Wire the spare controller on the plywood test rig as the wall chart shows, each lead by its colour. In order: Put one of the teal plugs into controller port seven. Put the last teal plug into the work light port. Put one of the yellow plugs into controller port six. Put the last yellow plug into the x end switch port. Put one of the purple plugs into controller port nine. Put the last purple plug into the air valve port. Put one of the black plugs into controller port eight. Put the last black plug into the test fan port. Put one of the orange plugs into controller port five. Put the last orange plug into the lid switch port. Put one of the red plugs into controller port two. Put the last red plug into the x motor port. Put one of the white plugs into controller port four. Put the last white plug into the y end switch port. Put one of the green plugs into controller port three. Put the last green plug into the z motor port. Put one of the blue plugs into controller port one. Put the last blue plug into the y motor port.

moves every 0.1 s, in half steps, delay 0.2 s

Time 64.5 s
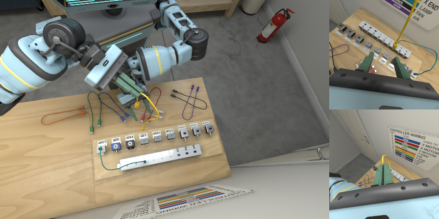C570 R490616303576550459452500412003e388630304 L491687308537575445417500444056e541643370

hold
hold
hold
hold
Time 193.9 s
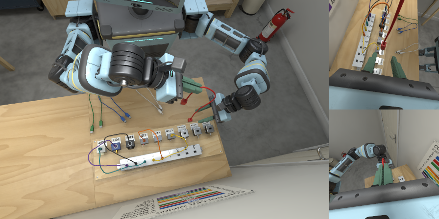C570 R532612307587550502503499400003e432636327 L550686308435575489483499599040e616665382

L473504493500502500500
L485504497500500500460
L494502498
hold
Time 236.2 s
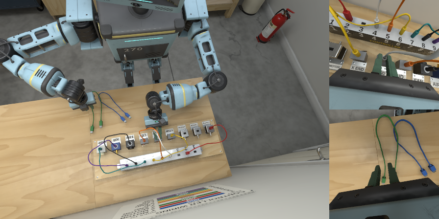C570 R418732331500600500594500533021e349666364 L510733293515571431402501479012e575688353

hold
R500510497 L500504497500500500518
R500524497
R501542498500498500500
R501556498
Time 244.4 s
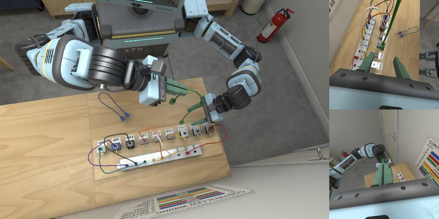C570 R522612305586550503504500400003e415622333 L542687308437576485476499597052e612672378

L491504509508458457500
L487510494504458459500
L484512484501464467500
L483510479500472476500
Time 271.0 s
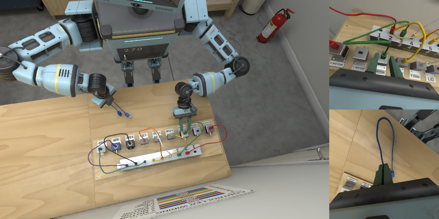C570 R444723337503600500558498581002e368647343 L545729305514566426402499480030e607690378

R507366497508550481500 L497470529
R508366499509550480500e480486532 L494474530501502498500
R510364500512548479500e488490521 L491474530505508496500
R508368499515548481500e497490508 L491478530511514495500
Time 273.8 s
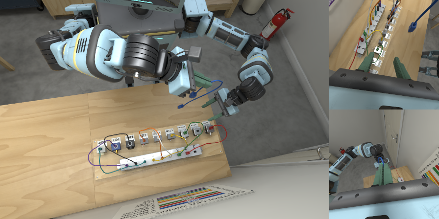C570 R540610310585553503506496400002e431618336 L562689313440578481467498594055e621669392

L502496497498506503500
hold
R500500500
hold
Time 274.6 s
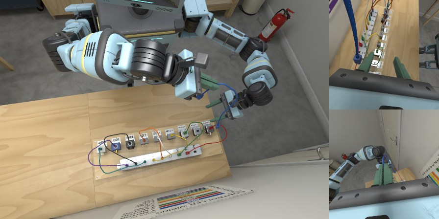C570 R544610309587550502503500400002e434619336 L563686312434574486479500598055e620670390

hold
hold
hold
hold
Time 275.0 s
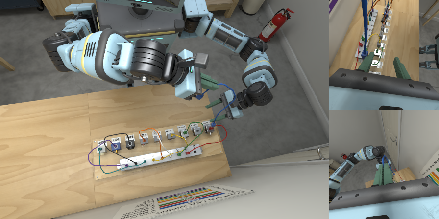C570 R544610309587550502503500400002e434619336 L563686312434574486479500598055e620670390

hold
hold
hold
hold
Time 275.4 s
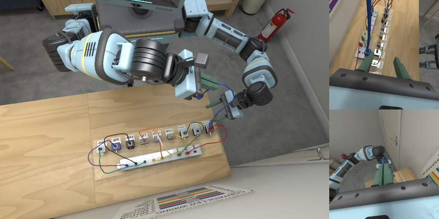C570 R544610309587550502503500400002e434619336 L563686312434574486479500598055e620670390

hold
hold
hold
hold
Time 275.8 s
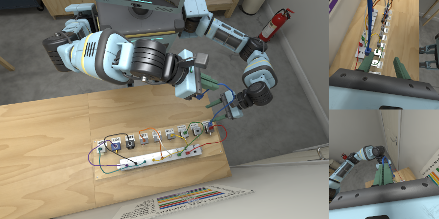C570 R544610309587550502503500400002e434619336 L563686312434574486479500598055e620670390

hold
hold
hold
hold
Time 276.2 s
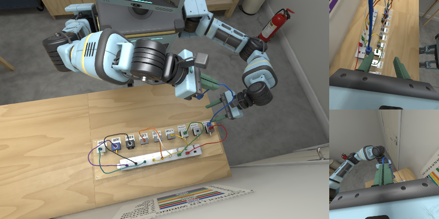C570 R544610309587550502503500400002e434619336 L563686312434574486479500598055e620670390

hold
hold
hold
hold
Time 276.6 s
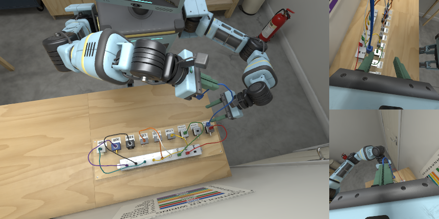C570 R544610309587550502503500400002e434619336 L563686312434574486479500598055e620670390

hold
hold
hold
hold
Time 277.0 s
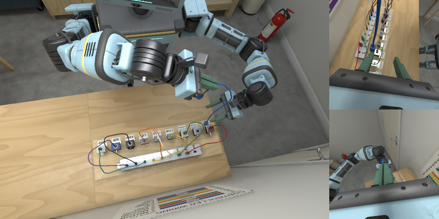C570 R544610309587550502503500400002e434619336 L563686312434574486479500598055e620670390

hold
hold
hold
hold
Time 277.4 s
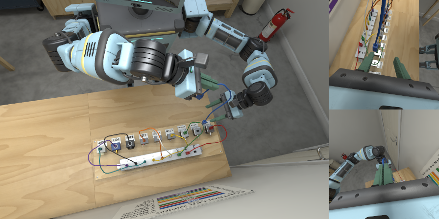C570 R544610309587550502503500400002e434619336 L563686312434574486479500598055e620670390

hold
hold
hold
hold
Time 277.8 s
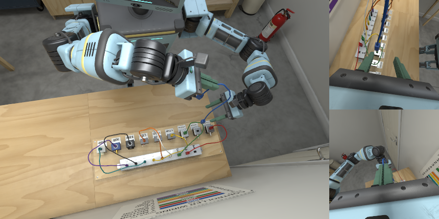C570 R544610309587550502503500400002e434619336 L563686312434574486479500598055e620670390

hold
hold
hold
hold
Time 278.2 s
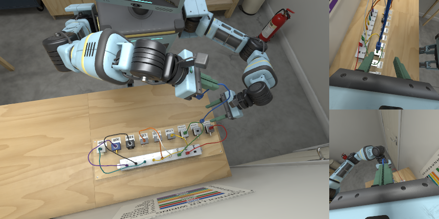C570 R544610309587550502503500400002e434619336 L563686312434574486479500598055e620670390

hold
hold
hold
hold
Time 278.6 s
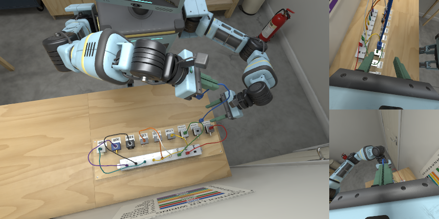C570 R544610309587550502503500400002e434619336 L563686312434574486479500598055e620670390

hold
hold
hold
hold
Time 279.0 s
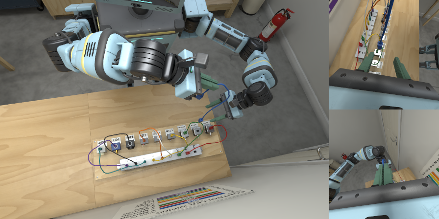C570 R544610309587550502503500400002e434619336 L563686312434574486479500598055e620670390

hold
hold
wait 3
L496500495500500500492
L489502488501500498484
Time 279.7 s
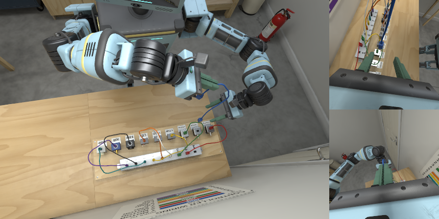C570 R544610309587550502503500400002e434619336 L563686312434574486479500598055e620670390

L476504478502502497500
R498500499 L467506474502502497500e481492467
L463508479502500497500
L466508486
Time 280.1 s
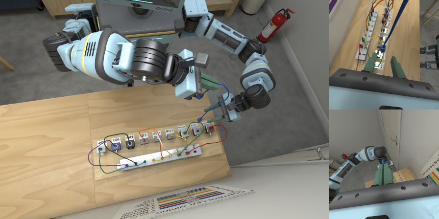C570 R544610309587550502503500400002e434619336 L560687309435575487480499598039e618670387

L477508491
L486506495502500501460
L494502498
L497500500
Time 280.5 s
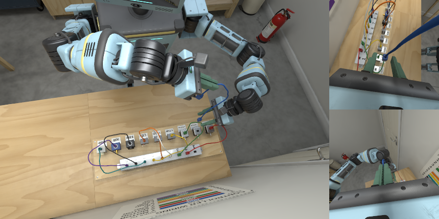C570 R544610309587550502503500400002e434619336 L554689306436576488480499598039e615669382

hold
hold
hold
hold
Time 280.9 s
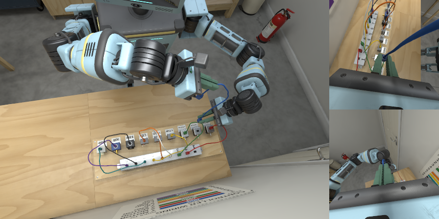C570 R544610309587550502503500400002e434619336 L553689306436576488480498598013e615669381

Re503506495
R502500501e509520487
Re511528484
Re514530483
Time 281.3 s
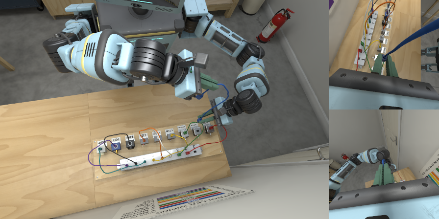C570 R544610309587550502503500400002e435619336 L553689306436576488480498598013e615669381

Re516530484
Re518532485
Re522532486
R502502501e522530489
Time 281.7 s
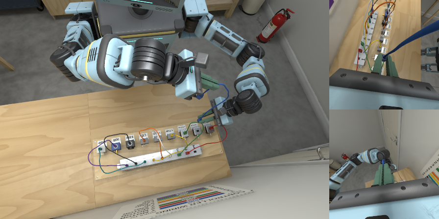C570 R544610309587550502503500400002e437626332 L553689306436576488480498598013e615669381

Re524530490
Re529534491
R502500501500500500500e528524495 L501498496
R508518489502506504500e518518498 L501506481
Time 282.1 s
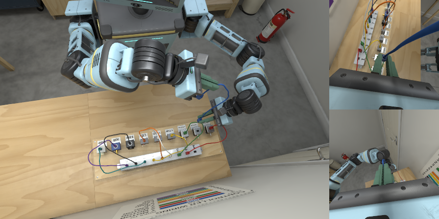C570 R544610309587550502503500400002e442633330 L553688306436576488480498598013e615669381

R513524482501514506500 L505500457
R512554479501524508500 L509508428497500500500
R510584475501534508500 L512524406
R504594476500538507500 L513542402499498502500
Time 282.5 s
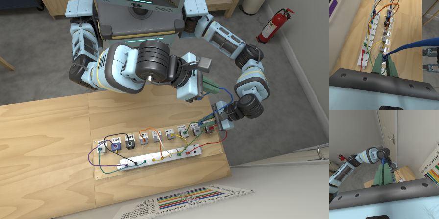C570 R546614306585553496495500400002e446636329 L554689299436576489480498598013e612669378

R500594483498538506500 L511558408497498500500e432504440
R501592488499538504500 L511576425497498500500e437512451
R500592490500540500500 L507590441497498500500e439524458
R498594489498538496500 L506606460497498500500e450538470
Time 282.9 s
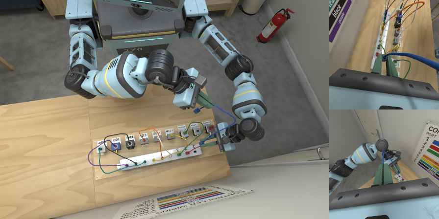C570 R547634302578557473468499405002e441644325 L556699279435575488480499598013e599670364

R497588490496536495500 L504600473e460536480
R496582495496534495500 L503582485
R498568496496530495500 L501554498
R498544499496520495500 L500526514
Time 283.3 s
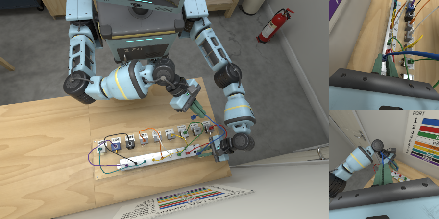C570 R546654300569554451442499418002e437652323 L558720272434574487480500598013e587677357

R498528499498512496500 L496514527
L496504519
R500504500
hold
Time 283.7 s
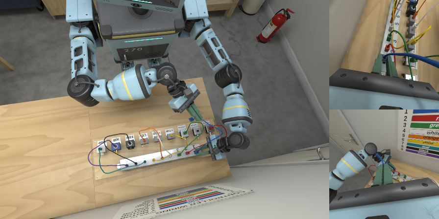C570 R546663299563550441432500427002e438657322 L557726275435574486479500598013e590682359

L500500500
hold
hold
hold
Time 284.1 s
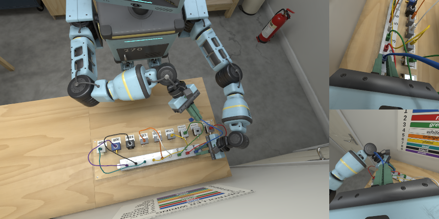C570 R546663299563551441432500427002e438658322 L557726275435574486479500598013e591682360

hold
L502502504500502500500
L505506506
L505506506
L503506502
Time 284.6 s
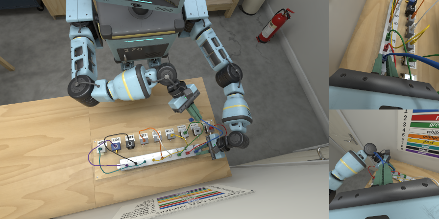C570 R546663299563551441432500427002e438658322 L557726276434574486480500598013e592682360

L500508500
L498510499
L500508500
L500508500
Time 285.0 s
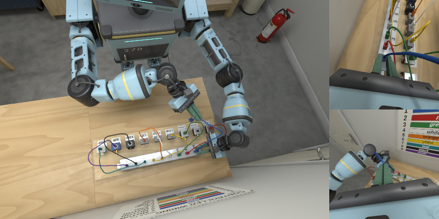C570 R546663299563551441432500427002e438658322 L558728276434574487480500598013e592683361

hold
hold
hold
L500510500
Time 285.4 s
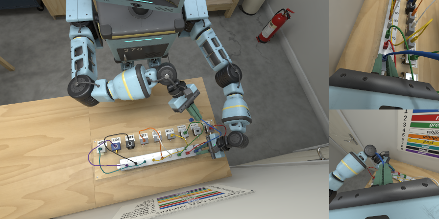C570 R546663299563551441432500427002e438658322 L558729276434574487480500598013e592684361

L500514500501500498500
L500520500502500497500
L500522500
L501526498
L501528498
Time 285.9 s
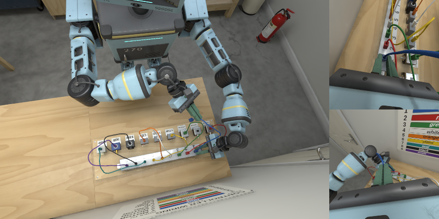C570 R546663299563551441432500427002e438658322 L558730276434574487480500598013e591684361

L501522498
L503520500
L501512498
L500506500501500498500
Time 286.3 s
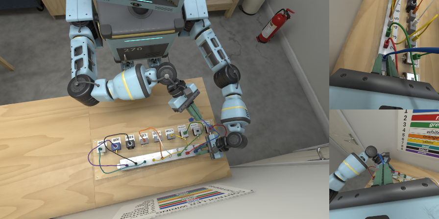C570 R546663300563550441432500427002e438658322 L558731276434574487481500598013e590685360

L500504500
hold
hold
hold
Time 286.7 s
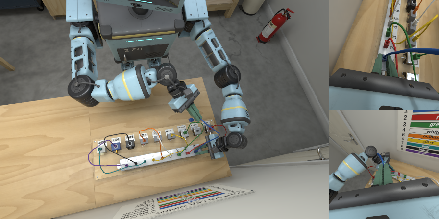C570 R546663299563551441432500427002e438658322 L558731276434574487481500598013e591685360

L501504498500500500517
hold
hold
hold
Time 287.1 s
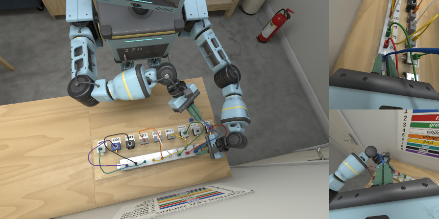C570 R546663299563550441432500427002e438658322 L558731276434574487481500598019e590685360

L502496501
R500500500 L510486502
L525472506
L546448510
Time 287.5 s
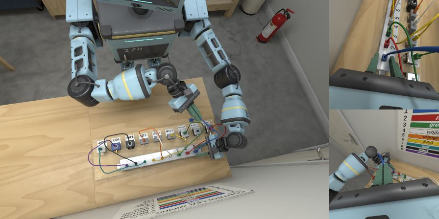C570 R546663299563550441432500427002e438658322 L558731276434574487481500598030e590685360

L564428513
L573418514500496500500e531454515
L566422517500492500513e536458518
L538428526501490498500e549472539
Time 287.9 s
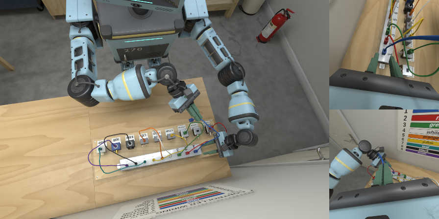C570 R546663299563550441432500427002e438658322 L567721278434574487480500598030e595680362

L505436538501486498500e561484555
L484442547500484500513
L467446555500484500500
L453450560500484500500
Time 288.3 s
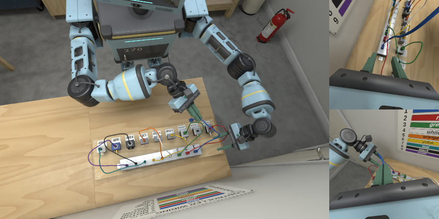C570 R546663299563551441432500427002e438658322 L576705283436575482472500596043e605673370

L443450565500482500500
L437450566500482503500
L442454559500482503500e526480543
L451464549500484503500e519478533
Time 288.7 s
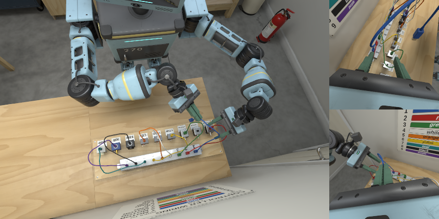C570 R546663299563551441432500427002e438658322 L566693296440575473460501592056e616671384

L464476534500488503500
L478486521500492503500
L490492508
L496498502
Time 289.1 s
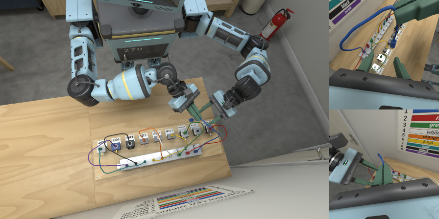C570 R546663299563550441432500427002e438658322 L556685307443574466449500586056e621667391

hold
hold
hold
L491500499504496501492
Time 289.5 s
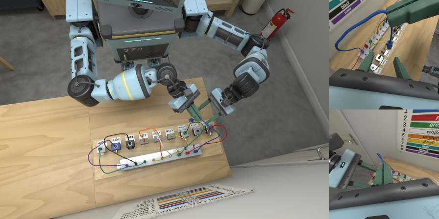C570 R546663299563551441432500427002e438658322 L554684308443574465448500585056e621667392

L481500496509490504484
L467500492513486506500
L458502487515484510500
L455506483511488508500
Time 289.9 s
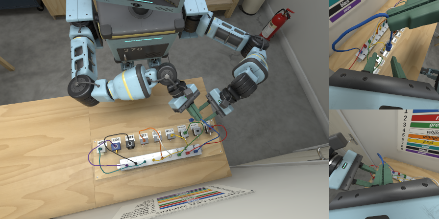C570 R546663299563551441432500427002e438658322 L552684307443574465443495582040e620667391

L464508482509492504500
L476506486
L487504491502498501500
hold
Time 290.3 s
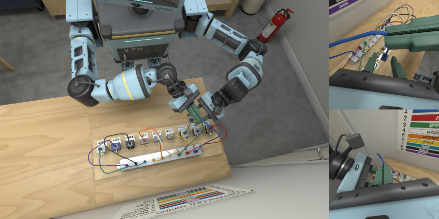C570 R546663299563551441432500427002e438658322 L543685304442575467438485577040e617667384

L498500499
L500500500500500500460
hold
hold
